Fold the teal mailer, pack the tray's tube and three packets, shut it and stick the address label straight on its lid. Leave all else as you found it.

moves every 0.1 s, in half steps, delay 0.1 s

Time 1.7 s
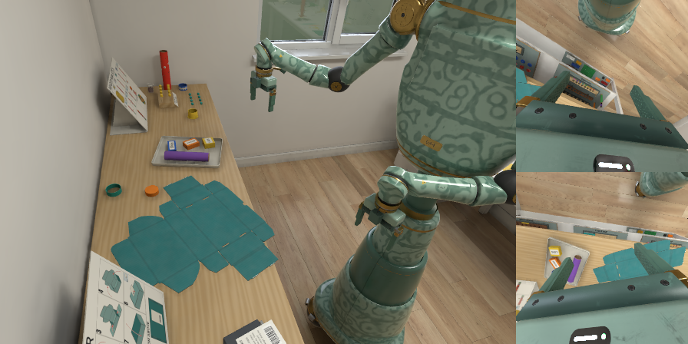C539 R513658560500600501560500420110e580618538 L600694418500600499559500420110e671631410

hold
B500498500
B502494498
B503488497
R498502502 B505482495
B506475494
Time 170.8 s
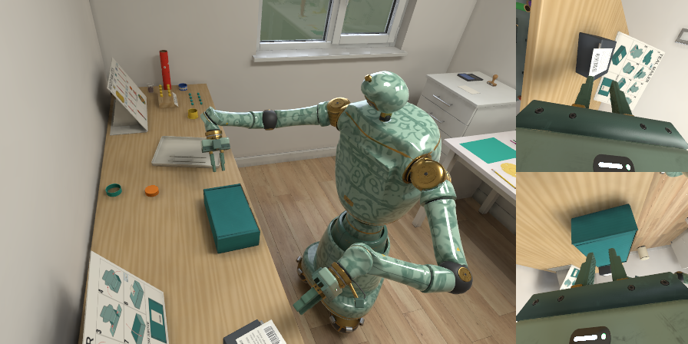C539 R472712513519576438596500529025e523687581 L538710366424547455460412476030e651698387

hold
hold
hold
hold
L486528490492500515500
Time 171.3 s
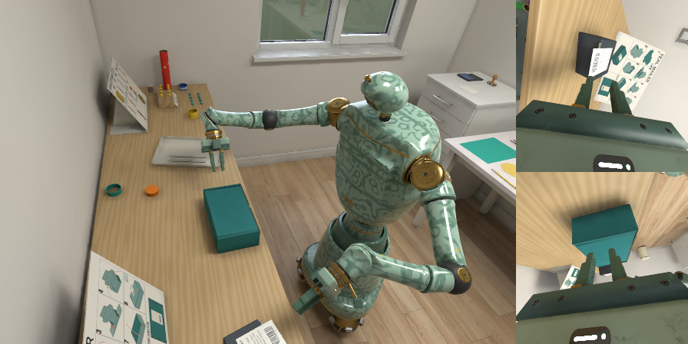C539 R472712513519576438596500529025e523687581 L537710366424547455460412476030e650698387

L473556482482500529500
L464568477481500533500
L462558477484500529500
L463540481488500518500
L465522481
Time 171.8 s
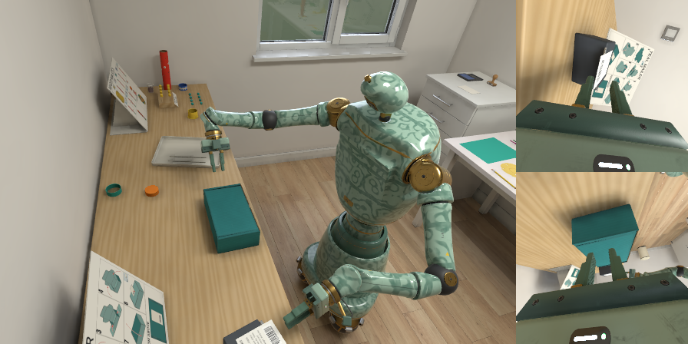C539 R472712513519576438596500529025e523687581 L530722361416525451478403487030e648710394

L467508481496500503500
L471504484498500502470
L482502490
L493500497500500500500
hold
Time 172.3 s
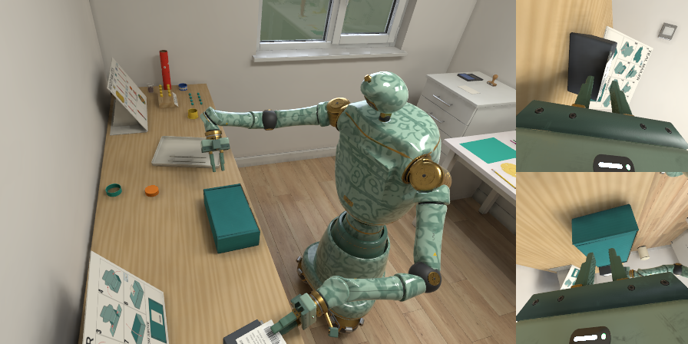C539 R472712513519576438596500529025e523687581 L523725357416520451482402490030e640713398

hold
hold
hold
hold
hold
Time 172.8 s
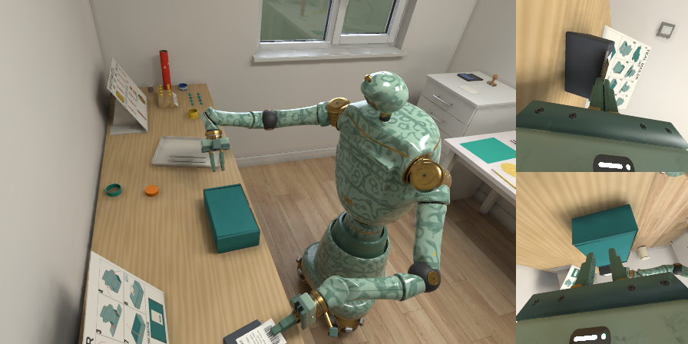C539 R472712513519576438596500529025e523687581 L522724357415519450483402491000e640713398

L502486500
L502464500
L502442498
L502436500
L501416504
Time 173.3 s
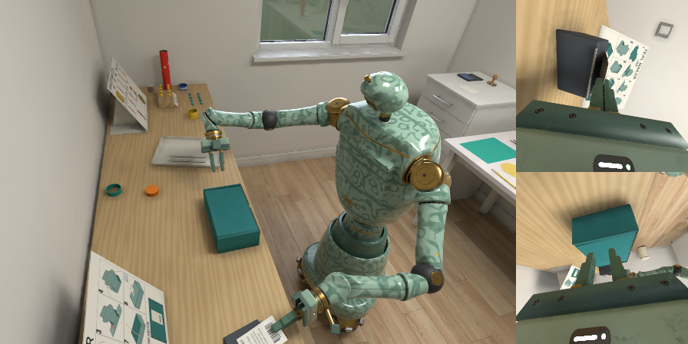C539 R472712513519576438596500529025e523687581 L522718356416520451482402490000e640710395

L496400517502502500500
L488422558502504500500
L477462602500508500500
L470492628500510500500
L469500634500510500500
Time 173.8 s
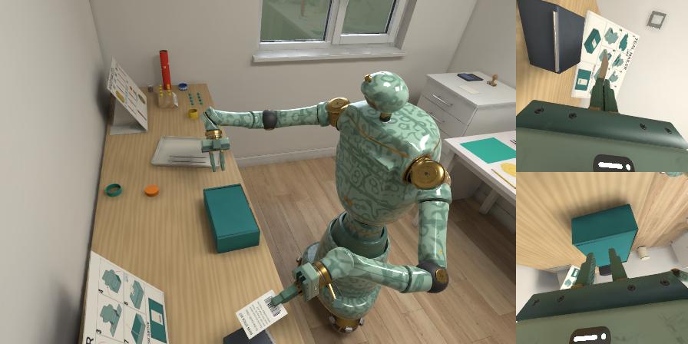C539 R472712513519576438596500529025e523687581 L520700368414521453482402490000e638704392

L471504634500508500500
L471504636500508500500
L471506636500508500500
L471504636498510500500e447532554
L471504634498510502500e446528558
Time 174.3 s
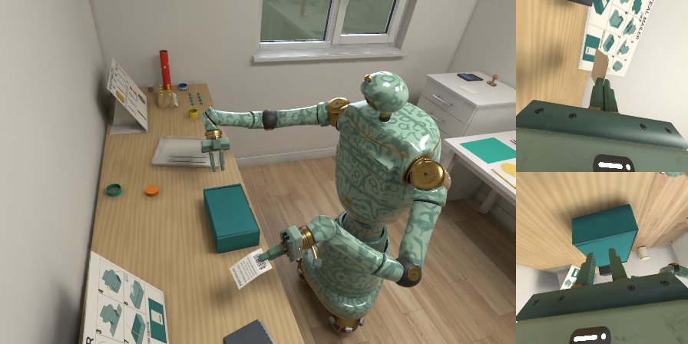C539 R472712513519576438596500529025e523687581 L512701402411521460480402491000e626715404

L471504634500510502500e445526565
L471506634500510500500e446524573
L471504634500510500500e447518577
L473506633500508500500e447514579
L471506634500508500500e449508582
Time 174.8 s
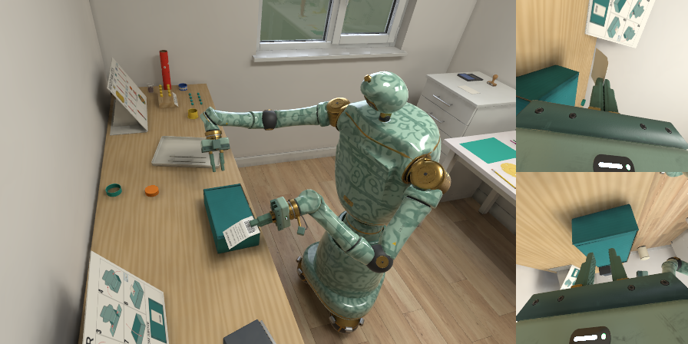C539 R472712513519576438596500529025e523687581 L505703437408521467480402493000e612721421

L467512630e452502588
L464516629500504500500e453496592
L462524629e455492593
L461524619e460486589
L475514574
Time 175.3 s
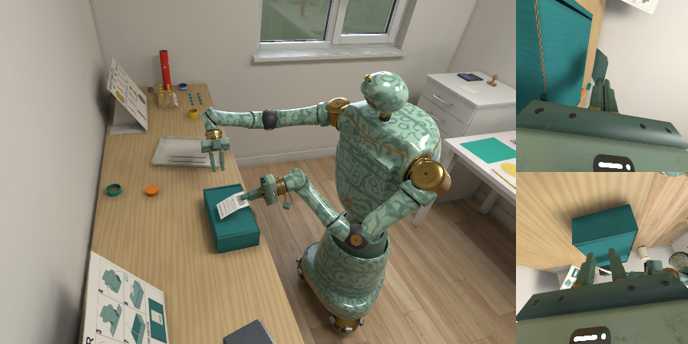C539 R472712513519576438596500529025e523687581 L495707471407521471480402494000e599722444

L492504527
hold
hold
L502500500
hold
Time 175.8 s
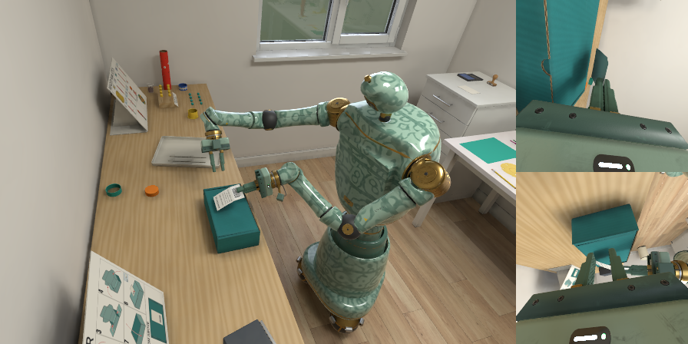C539 R472712513519576438596500529025e523687581 L492709480407521471480402494000e596720452

L502508498
L501522496
L501530496502500498500
L502528498503502493500
L504524499504500487500
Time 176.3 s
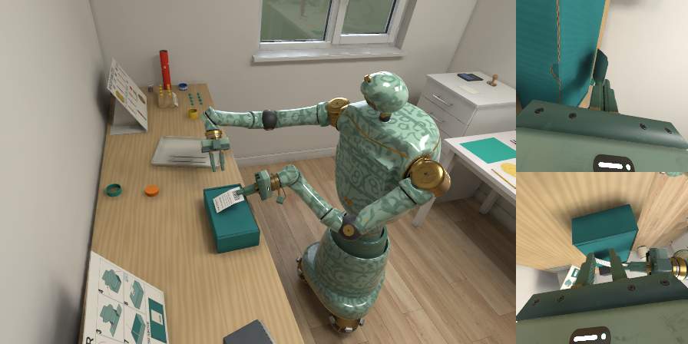C539 R472712513519576438596500529025e523687581 L492713480407522472479402493000e597721452

L504522499506500483500
L504522501505500481500
L504522501506500483500
L504516501504500487500
L502506502503500493500
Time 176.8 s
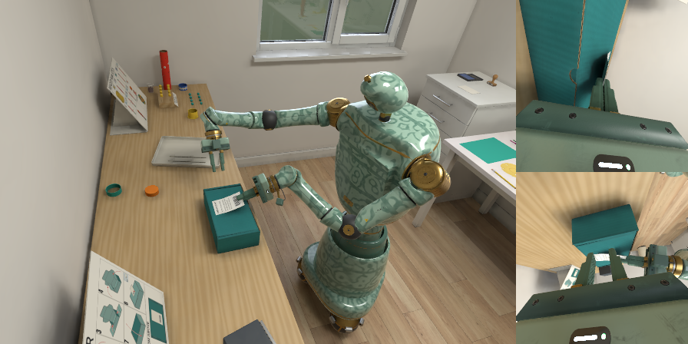C539 R472712513519576438596500529025e523687581 L493719480411536473466407489000e597721454

hold
hold
R506508461
R512518419
R515524399
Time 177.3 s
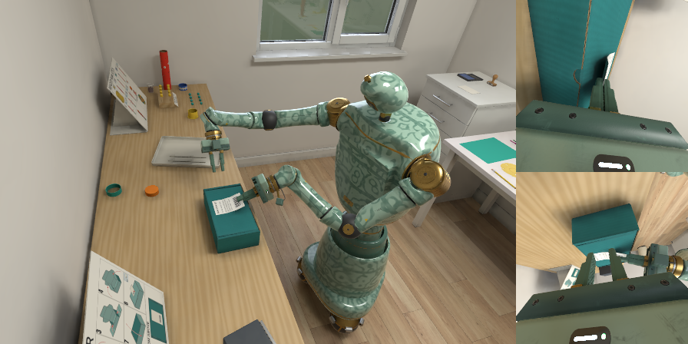C539 R472713511519576438596500529025e523688579 L493720480412539473463408488000e597721454

R516524401
R516522401
R514524403
R512526415
R511528434
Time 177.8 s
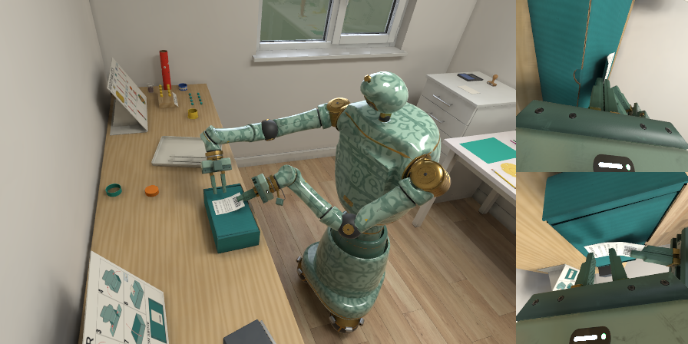C539 R476719485519576438596500529025e522690561 L493720480412539474463408488000e597721454

R507524463
R502522488 L502498500500500500514
L507494503
R500510500 L515490506
L521492507
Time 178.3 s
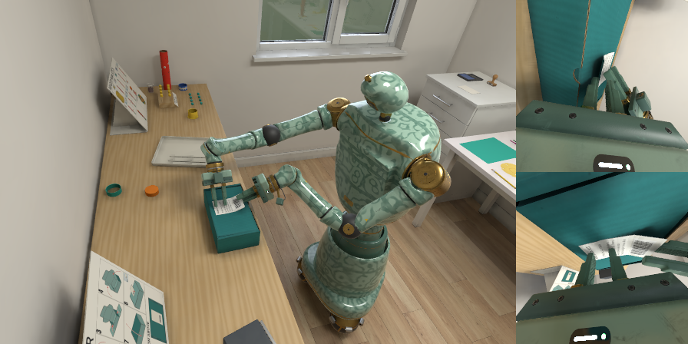C539 R477724476519576438596500529025e524690553 L493720480412539474463408488014e597721454

L527494504500500498506
L531488491501500496500
L532480473503500492513
L529468447504500485500e506504483
R502508500502500500504 L528462427505500479514e499496482
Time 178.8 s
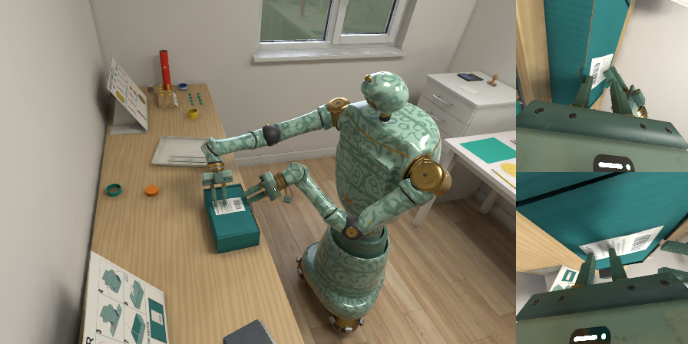C539 R477724476518576438596501529025e524691553 L501717479413542474460409487033e601725454

R510498503 L526456417507498477500e494492487
R521488507 L526456415507498477513
R532486511 L526454417507500477500
R540490514500500500497 L527456423505500479500
R547496515 L519470451502500486500
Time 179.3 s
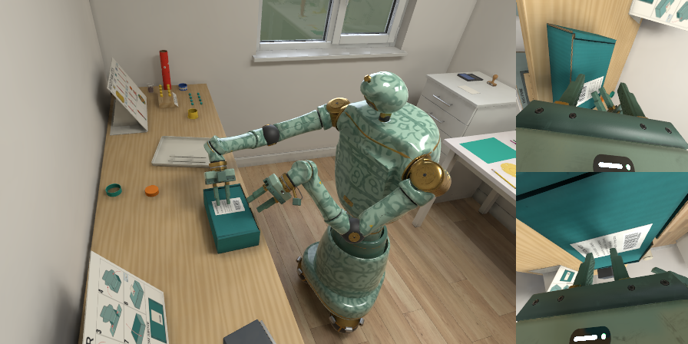C539 R481723477518577438596500529029e524693558 L508706459423559477444419482060e599723451

R547500515 L507488481
R538506513
R528512510 L500500500500498500500
R515516504
R506516501
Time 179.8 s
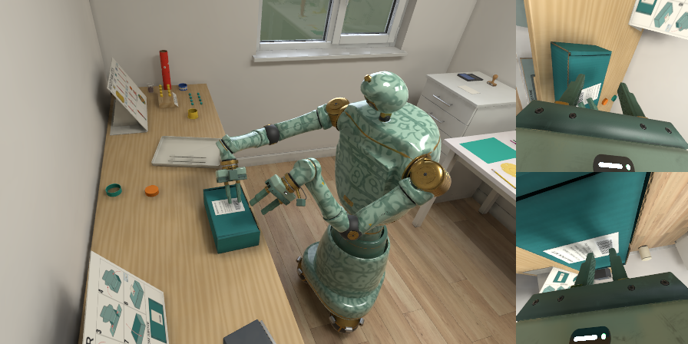C539 R491724480518577439596501529026e526698567 L510703452427564478438423481060e597721452

R502510500
hold
hold
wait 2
L498498498
hold
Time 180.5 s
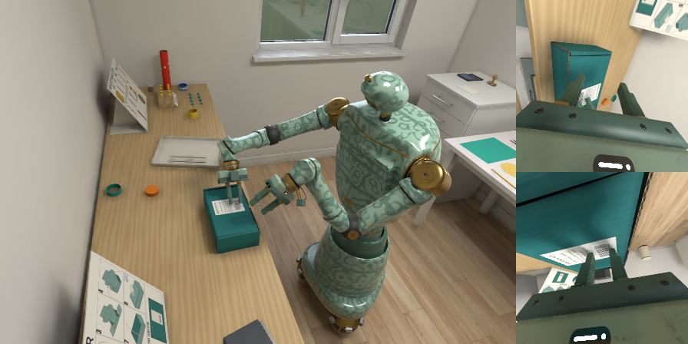C539 R491725480518576438596501529026e526699568 L510703452427564477439423481060e597721452

hold
hold
R496474525504504499513
R490440554508508501520
R484422585509514505500
R483432606509516507507
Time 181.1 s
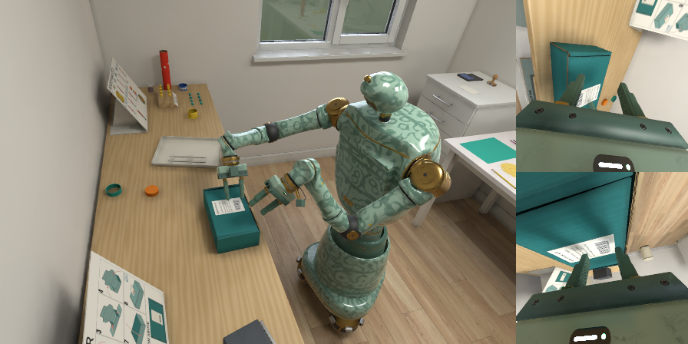C539 R490720485516578439596501526046e525696572 L510703452427564478438423481060e597721452

R480440614511518506500
R479442616511518506507
R479442616511518506500
R480444610511518504500
R488464570507512503500
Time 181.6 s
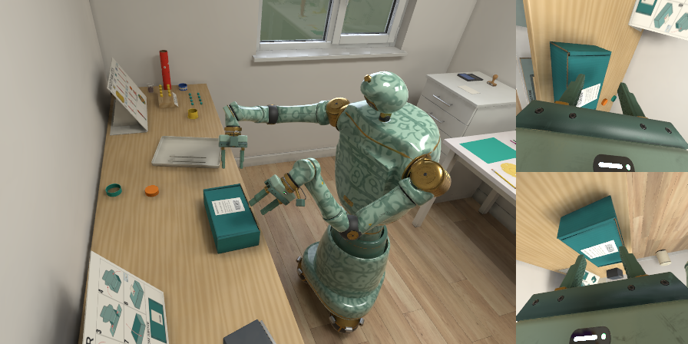C539 R485704513502584445599505511060e527686595 L510703452427564478439423481060e597721452

R496486527
R499498504502500500500
R500498500
hold
hold
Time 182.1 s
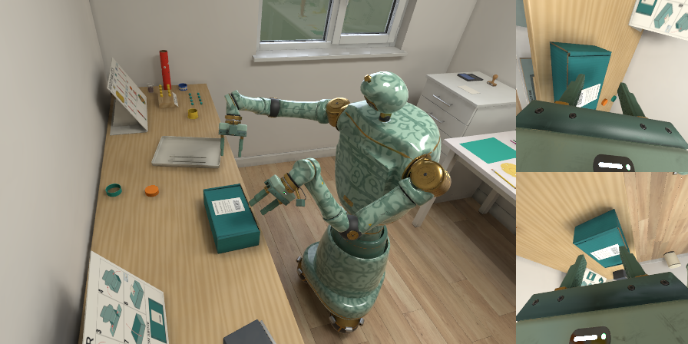C539 R484699522498585448600506506060e528682600 L510703452427564478439423481060e597721452

hold
hold
hold
hold
hold
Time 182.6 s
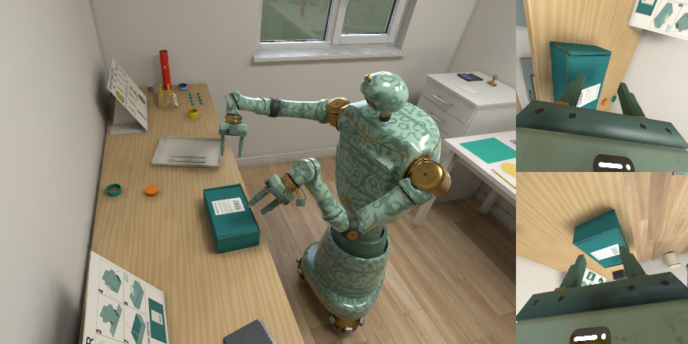C539 R484699522498585448600506506060e528682600 L510703452427564478439423481060e597721452

hold
hold
hold
hold
hold
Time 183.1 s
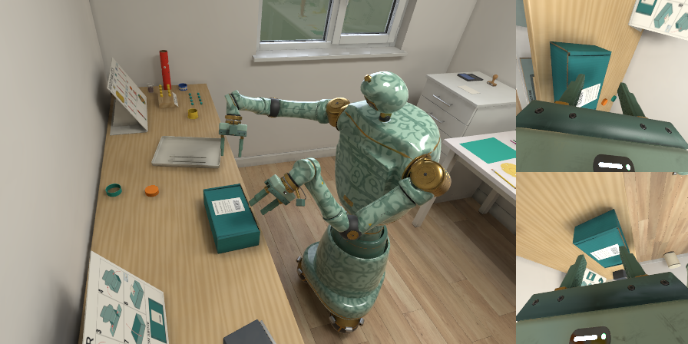C539 R484699522498585448600506506060e528682600 L510703452427564478439423481060e597721452

done
